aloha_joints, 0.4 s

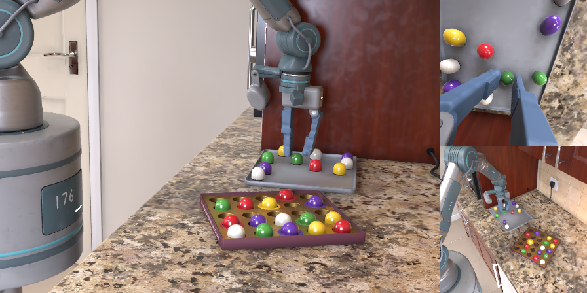R joints -38 49 88 0 43 -48, 518 379 33, -1 0 -100, -100 7 1, 26. Torso joints 285. Camera 727 -976 361, -26 94 -23, 96 27 2
[-0.661, 0.857, 1.538, 0.001, 0.751, -0.845, 0.29, 0.285]

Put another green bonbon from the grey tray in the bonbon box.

[-0.659, 0.874, 1.532, 0.001, 0.739, -0.846, 0.29, 0.285]
